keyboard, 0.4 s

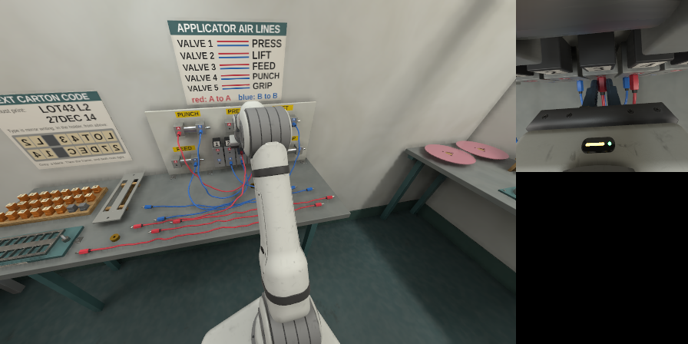R -86 457 783, -10 88 47, 98 0 21, 15. Base. Head -29 37. Camera 601, 0 60 80, 100 0 0

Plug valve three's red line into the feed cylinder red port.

> r3 s1 z15
